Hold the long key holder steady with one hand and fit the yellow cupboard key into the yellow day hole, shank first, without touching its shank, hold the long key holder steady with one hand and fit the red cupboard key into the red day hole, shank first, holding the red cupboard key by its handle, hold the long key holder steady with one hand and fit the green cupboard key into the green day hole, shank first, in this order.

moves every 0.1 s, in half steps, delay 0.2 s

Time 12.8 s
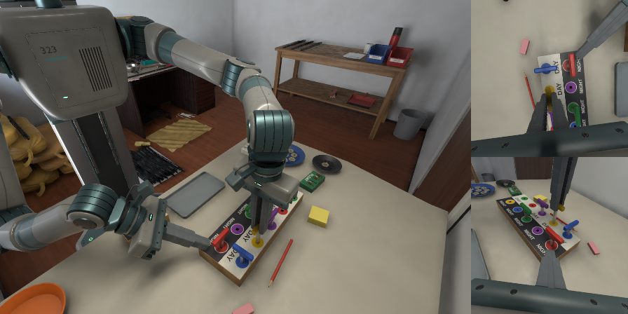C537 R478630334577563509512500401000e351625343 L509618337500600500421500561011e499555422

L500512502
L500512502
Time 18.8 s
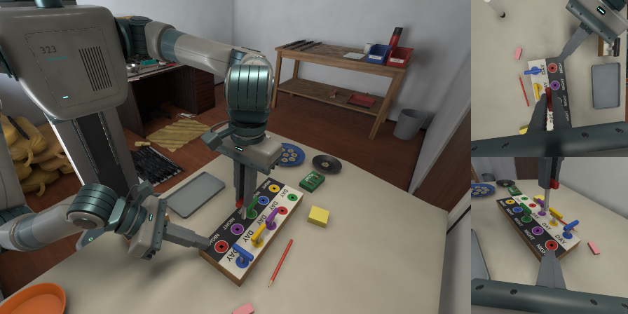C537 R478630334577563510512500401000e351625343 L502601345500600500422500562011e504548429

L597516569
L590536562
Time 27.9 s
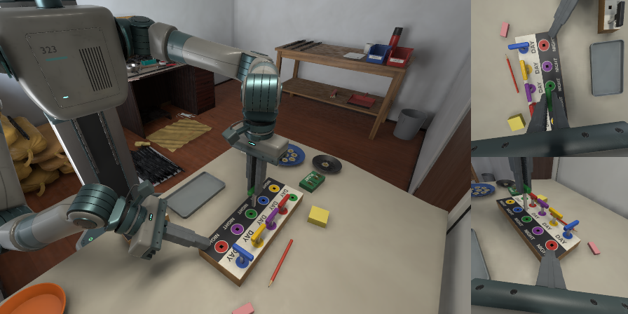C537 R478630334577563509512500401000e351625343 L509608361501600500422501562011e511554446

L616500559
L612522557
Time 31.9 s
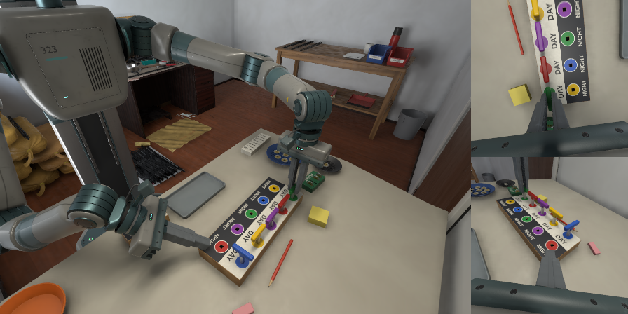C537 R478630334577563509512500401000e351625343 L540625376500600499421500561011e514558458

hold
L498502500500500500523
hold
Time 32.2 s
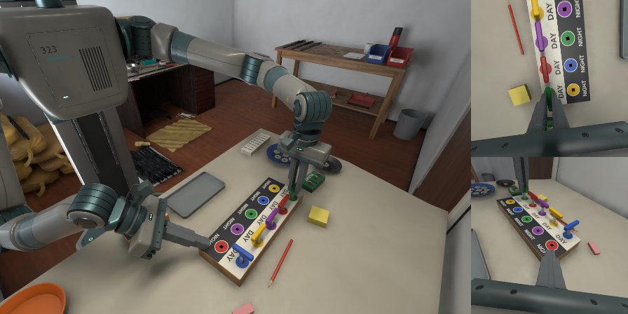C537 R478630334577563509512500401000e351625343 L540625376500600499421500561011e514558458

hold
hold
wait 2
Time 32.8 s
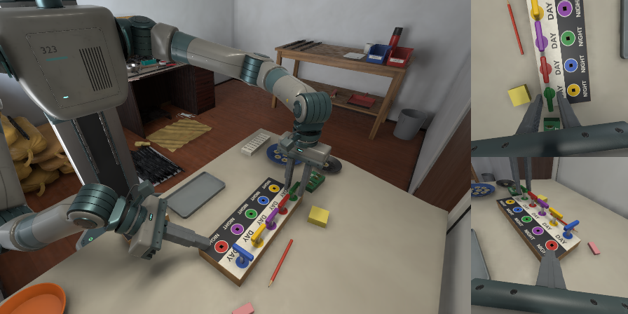C537 R478630334577563509512500401000e351625343 L540625376500600499421500561034e514559458

R494502499 L498486500
R488482499 L498466500
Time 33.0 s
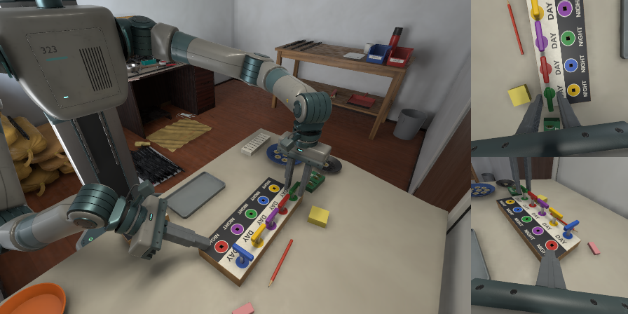C537 R478630334577563509512500401000e351625343 L540625376500600499421500561034e514559458

R480454500 L494438503
R470416501 L485410510
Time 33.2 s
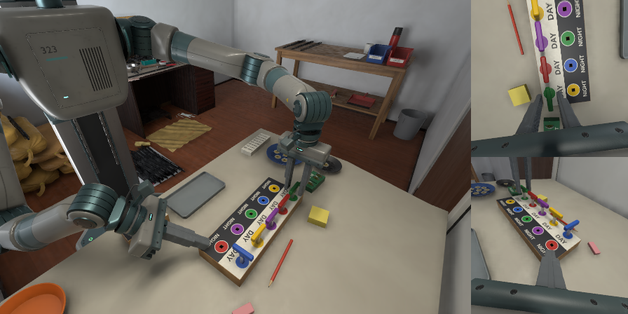C537 R477630334577564509512500401000e351625343 L540624376500600499421500561034e514559458

R451398505500500500540e502476468 L467394527500500500540
R433396509500500500540e492478467 L447394542500500500540
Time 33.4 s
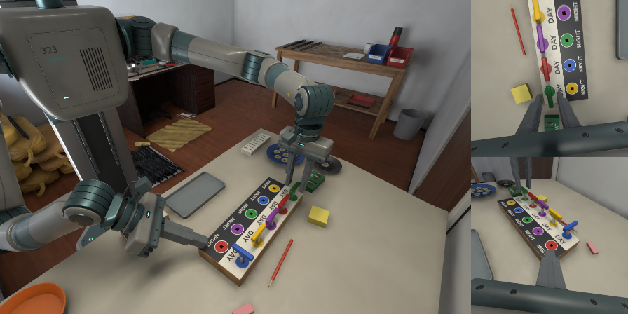C537 R476626334576564510512500401000e351624341 L540619376500600499421500561034e514557458

R418404511500500500540e481482468 L433406557502500500540
R416414513500500500540 L427418560502500500540e512466558
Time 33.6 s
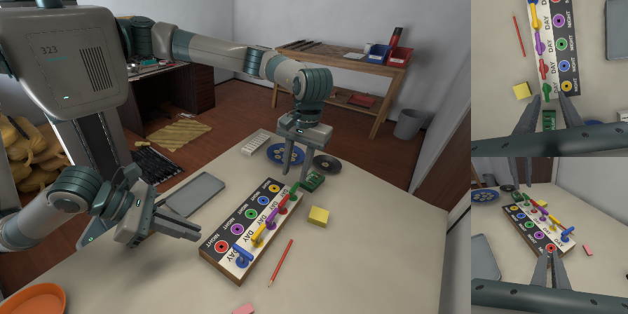C537 R473619334576564509512500401010e351622338 L538612378500600499421501561042e516553461

R424430514500500500540 L432434555502500500540e510460553
R440448512500500502540 L445450542502500502516
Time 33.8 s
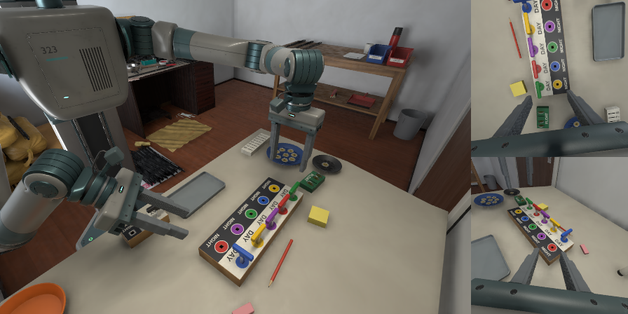C537 R465609335576564509512500401064e350621336 L531602384501600499421501561097e517550466

R461468508500498502539 L463470528
R480482502
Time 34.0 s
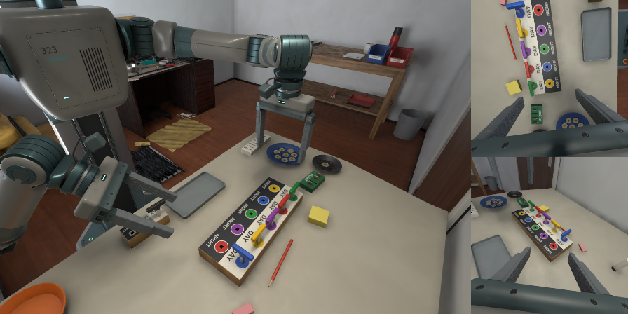C537 R459603336577564509512499401104e347620333 L526596388501600499421502561128e518546471

L491494507
R496498502502500500500
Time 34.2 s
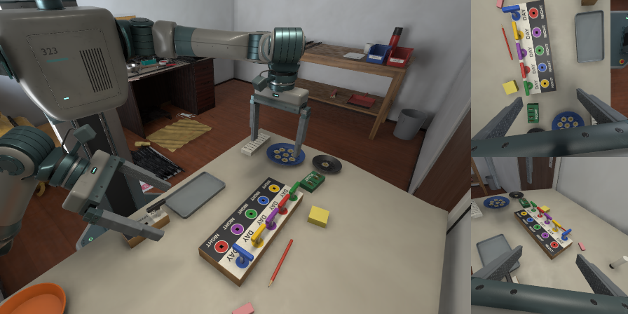C537 R456601337576564509512499401128e347619332 L523594390501600499421501561128e518544474

L496498502
hold
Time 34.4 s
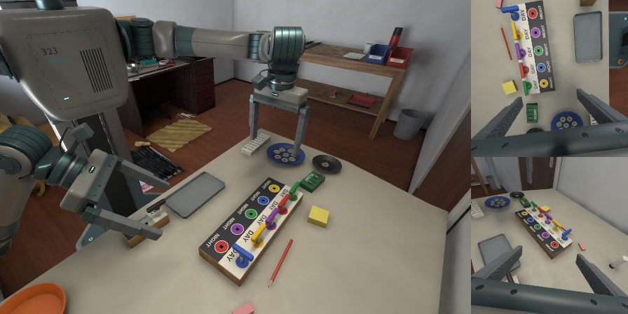C537 R455600337576564509512500401128e346619331 L523594391500600500421500561128e518544474

hold
R498498500
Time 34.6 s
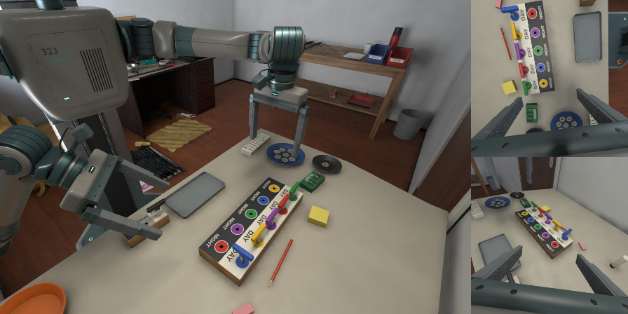C537 R455600337576564509512500401128e346619331 L523594391500600500421500561128e518544474

hold
hold
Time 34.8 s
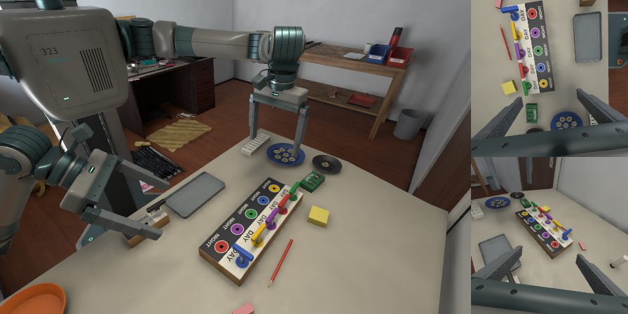C537 R455600337576564509512500401128e346619331 L523594391500600500421500561128e518544474

hold
hold
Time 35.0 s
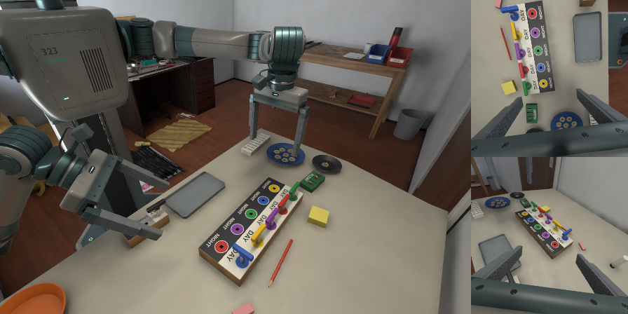C537 R455600337576564509512500401128e346619331 L523594391500600500421500561128e518544474

hold
hold
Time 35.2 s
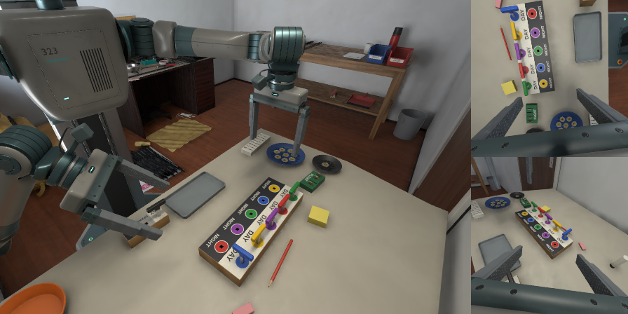C537 R455600337576564509512500401128e346619331 L523594391500600500421500561128e518544474

done
